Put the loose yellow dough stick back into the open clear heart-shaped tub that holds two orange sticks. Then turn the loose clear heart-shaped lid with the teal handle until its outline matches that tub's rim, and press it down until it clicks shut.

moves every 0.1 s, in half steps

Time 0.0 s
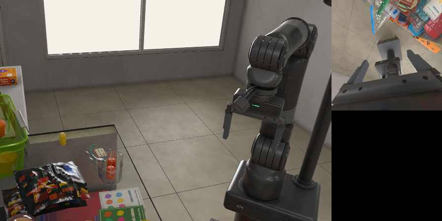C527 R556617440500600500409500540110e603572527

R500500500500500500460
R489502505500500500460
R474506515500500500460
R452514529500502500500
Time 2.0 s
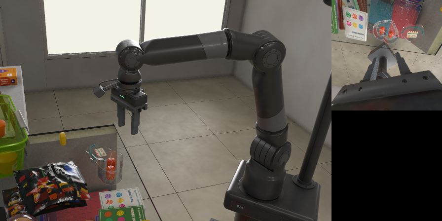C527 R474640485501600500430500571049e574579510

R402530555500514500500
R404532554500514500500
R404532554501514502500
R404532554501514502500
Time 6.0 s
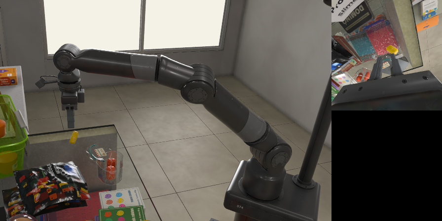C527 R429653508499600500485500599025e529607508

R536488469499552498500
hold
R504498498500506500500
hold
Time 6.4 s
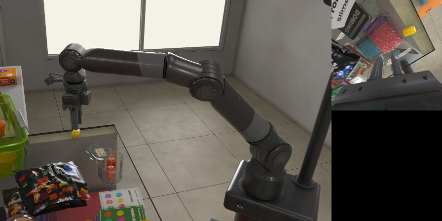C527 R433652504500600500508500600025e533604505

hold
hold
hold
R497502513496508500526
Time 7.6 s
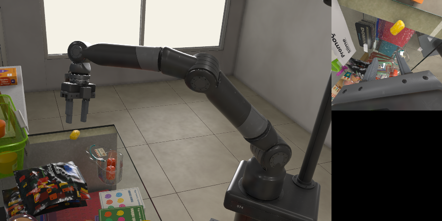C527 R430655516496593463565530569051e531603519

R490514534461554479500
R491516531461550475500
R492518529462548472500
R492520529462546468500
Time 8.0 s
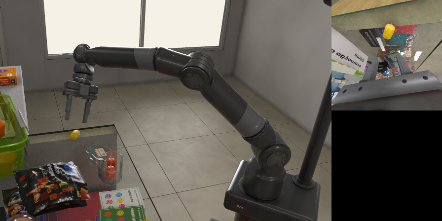C527 R428658523494580441590530531051e528605528

R493520526461544466500
R494524523460542464500
R495524521462538465500
R496528518471526472500
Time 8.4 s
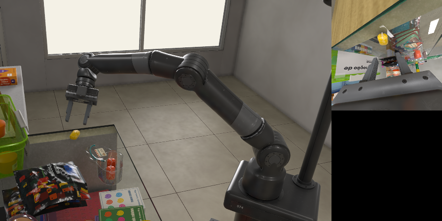C527 R427663528491563423599510497051e524610536

R496526515481516480500
R497516508491508491500
hold
hold
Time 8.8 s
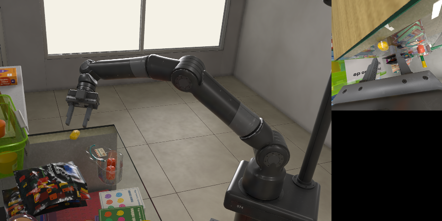C527 R426666530491557418599500489051e522613539

hold
R498510501500502500492
R497522504500504500500
R497532504500504500500
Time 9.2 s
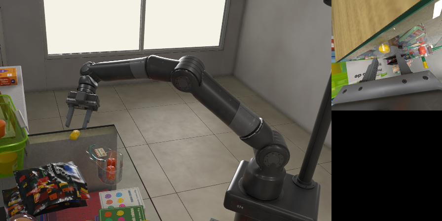C527 R426669530489557419599500487051e522613539

R498532501
R500528500500502500500
R500520500
R500510500
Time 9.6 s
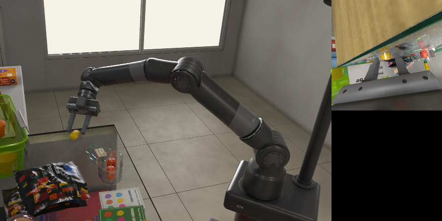C527 R426674530488557419599500486043e521614539

R500504500
hold
R501500502500500500482
hold
R500500500
hold
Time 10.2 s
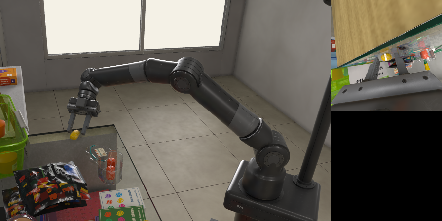C527 R426675530488557419599500486043e521614539

hold
hold
hold
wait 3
R500484500504500500500
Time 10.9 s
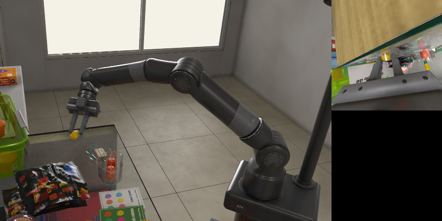C527 R426675530488557419599500486027e521614539

R500470500511498499500
R501466497528494497500
R502476495546492493500e504490449
R501478488557490494500
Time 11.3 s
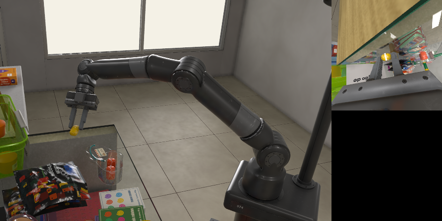C527 R426669530492571430599500489027e522612533

R502482486562490494500
R504486485564490495500
R504490480565490496500
R504494480566490498500
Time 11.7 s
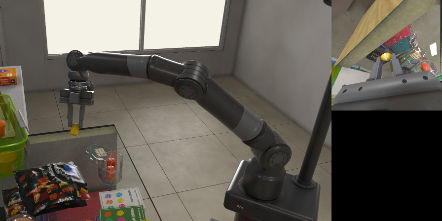C527 R426666527499595467600500496027e524611519

R504496478564490499500
R504500478564488499500
R504500478565488501500
R503502479566490503500
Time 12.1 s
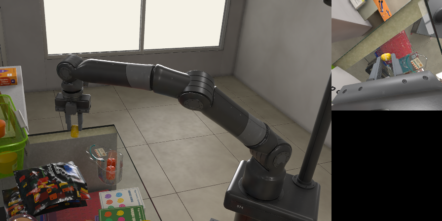C527 R427666522499599512600500504027e527612501

R504504480564490504500
R504510482557490503500
R504510485548492503500
R502516490532496502500
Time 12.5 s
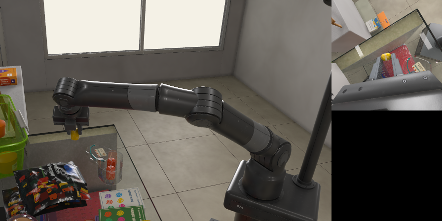C527 R428667519495588547599500510027e531617483

R502518495517498503517
R503512501507498501500
R500506500
hold
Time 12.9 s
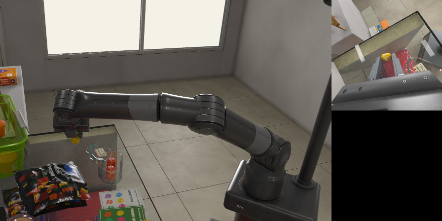C527 R428670518493582557599500512030e533619479

hold
hold
R500500500497500499500
R500496500490500498500
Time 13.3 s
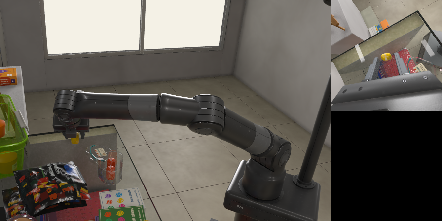C527 R428670518493582556599500512044e532619479

R500494500479500497500
R501492502462502496500
R500490500448500495500
R501488502441500494500
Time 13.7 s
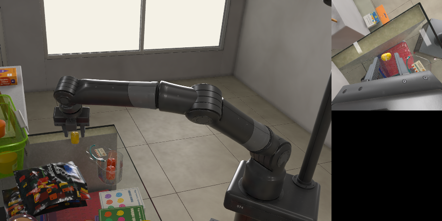C527 R428669518496593536599500512044e531614489

R500488500441500494500
R500488500453500495500
R500492500467500496500
R499494498481500498500
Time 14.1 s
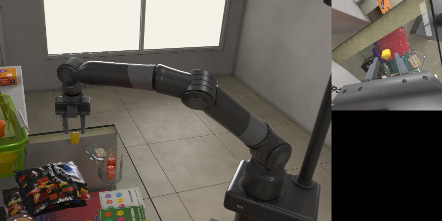C527 R428666518499600503599500512044e528610503

hold
hold
hold
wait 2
R500502500
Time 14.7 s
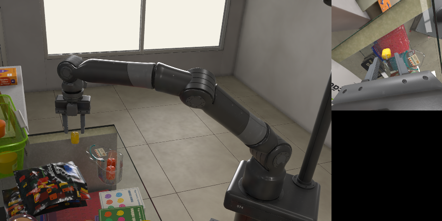C527 R428666518500600500599500512044e528610504

hold
hold
hold
R501508502
R501516502
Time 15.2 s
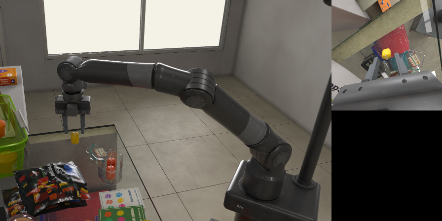C527 R428667518500600500599500512044e528610504

R498518501
R498514501
hold
hold
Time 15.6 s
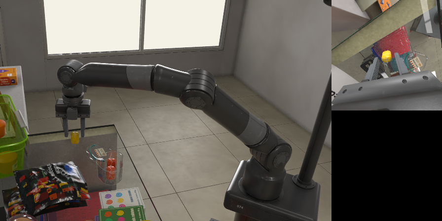C527 R428670518500600500599500512044e527611504

R500500500
R500500500500498500482
hold
R500500500500500500500
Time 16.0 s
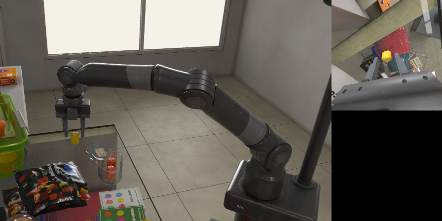C527 R428670518500600500599500513044e527611504

hold
hold
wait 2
R500498500500500500497
hold
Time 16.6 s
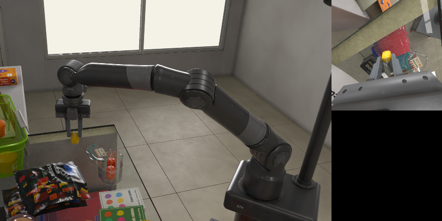C527 R428670518500600500599500512027e527611504

hold
R502490499
R504472498
R511448490
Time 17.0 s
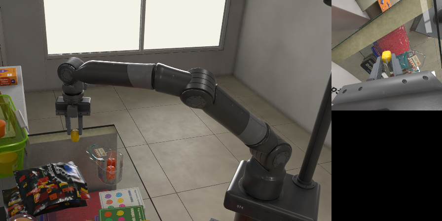C527 R428666518500600500599500512027e528610504

R520426477e519482493
R535424458e535470480
R553440440e554458469
R567460424
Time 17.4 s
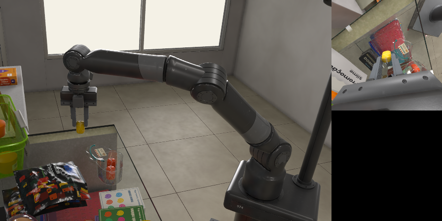C527 R437653508500600500599500512027e535604501

R574474416
R575484413
R574490416
R573496417
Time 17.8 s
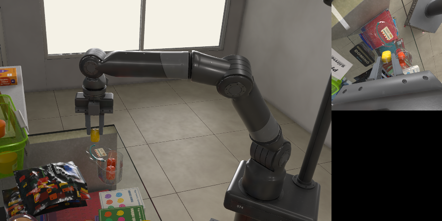C527 R450650493500600500599500512027e551594493

R571500418
R563502428
R547500447
R527500469
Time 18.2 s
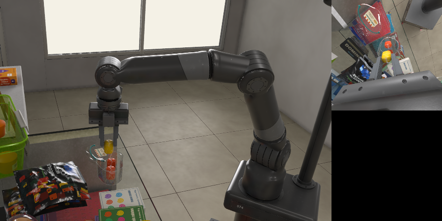C527 R464651478500600500599500512027e563589491

R511500486
hold
hold
R499506498500498500500
R498514496
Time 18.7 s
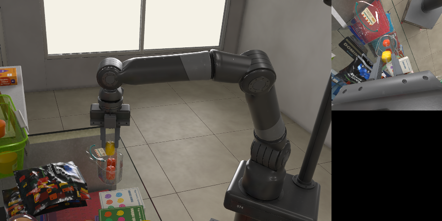C527 R464651477500600500599500513027e564589490

R497522495
R496524497
R497536499
R500548500
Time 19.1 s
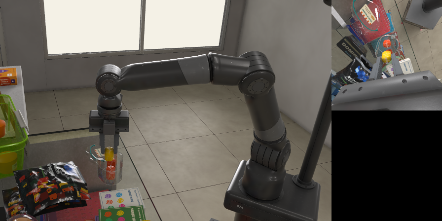C527 R464657476500600500599500513027e563589489

R500556500
R501554502
R501544502
R500530500
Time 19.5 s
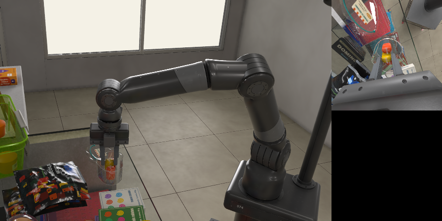C527 R464667476500600500599500513027e562590488

R499520498
R500506500500500500504
hold
hold
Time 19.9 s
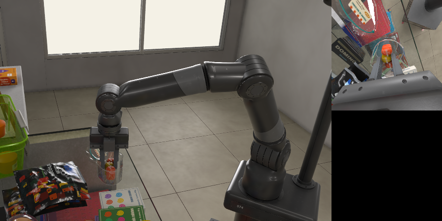C527 R464670476500600500599500513030e562591487

hold
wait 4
R500482500
R500462500
R498438505
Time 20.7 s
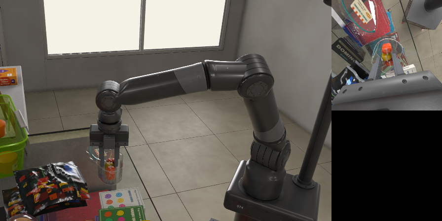C527 R464666476500600500599500513031e562590488

R493428517500496500500
R482446549500486500500
R469478580500474500540
R462508595500468500540
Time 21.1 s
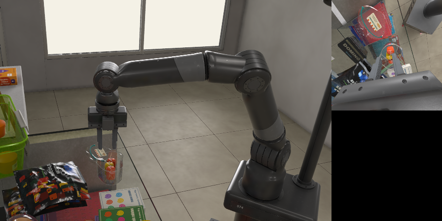C527 R461656483500600500598500520031e560589493

R463528592500468500540
R468548579500468500540
R476560563500472500540
R484558539500480500540
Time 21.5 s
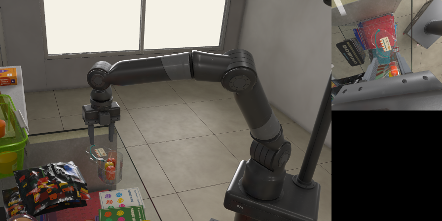C527 R454663500500600500591500542052e553591498

R491544522500488500540
R497526508500496500540
R499508503500500500535
hold
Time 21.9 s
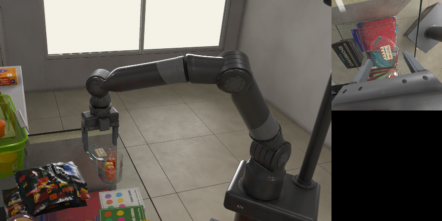C527 R453671504500600500588500548093e551593498

hold
hold
hold
R501518502
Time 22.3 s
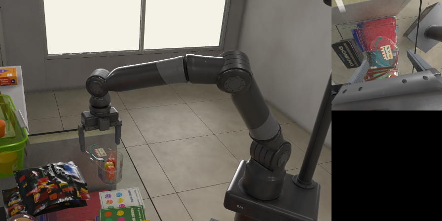C527 R452670504500600500588500548110e551593498

R499534503
R499538503
R499528503500500500467
R500516500
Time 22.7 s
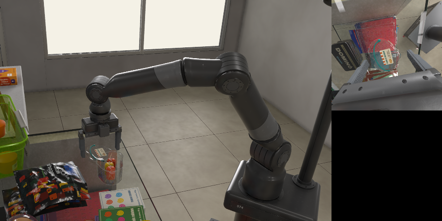C527 R452677505500600500588500548110e549594497

hold
R500500500
hold
hold
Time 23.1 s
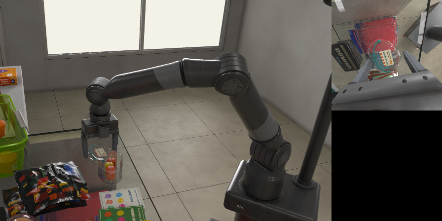C527 R452678505500600500588500548086e549594497

hold
hold
R500496500
R500482500
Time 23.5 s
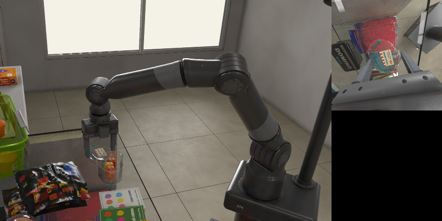C527 R452677505500600500588500548078e549594497

R500462500
R500434500500496500500
R501418497500488500500
R501428497500466500500
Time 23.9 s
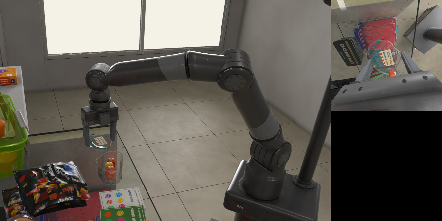C527 R452664505500600500585500553078e551592499

R503454492500446500500
R504470489500436500500
R506476486500434500500
R507482483500432500500
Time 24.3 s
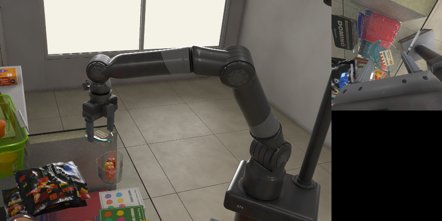C527 R453658502500600500553500585078e553590503

R509486478500432500500
R510490475500434500500
R510492475500434500500
R510496475500434500500
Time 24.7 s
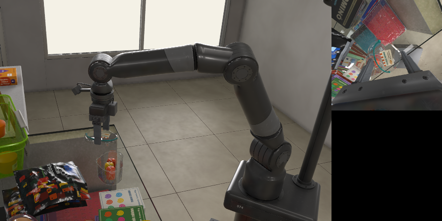C527 R455656497500600500507500600078e555588505

R510498475500434500500e508496498
R512502474500434500500
R512502474502432499500
R510504475502432499500
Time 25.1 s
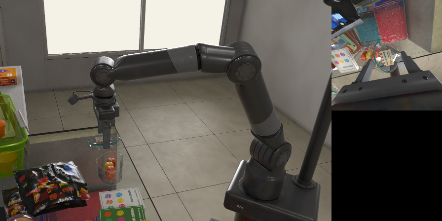C527 R458656492500600500461500592078e557587505

R509502473500434500500
R510504475500434500500
R510502475500434500500
R510504475500432500500
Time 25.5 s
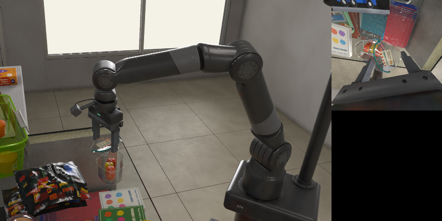C527 R460657487500600500423500564078e557586506

R510504475500432500500
R512506474500434500500
R512506474500434500500
R510506475500436500500
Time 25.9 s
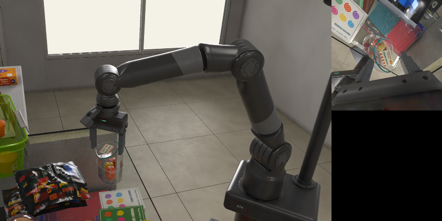C527 R462658482500600500402500521078e558586507

R508506476500440500500
R509506473500454500500
R510506475500470500500
R507504483500486500500
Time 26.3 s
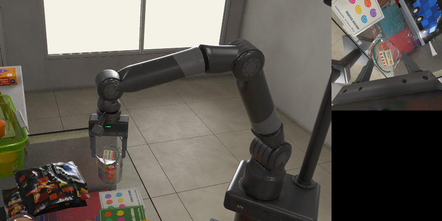C527 R464660477500600500400500491078e558586507

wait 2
R500500500500500500500
hold
R501506502
R500514504
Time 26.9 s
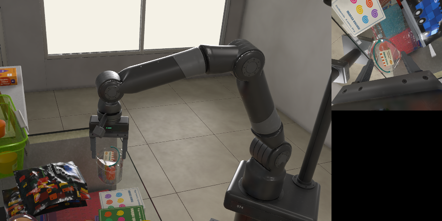C527 R464660476500600500400500491078e559586507

R500516504
R499512503
R500506500
R500504500500500500508
hold
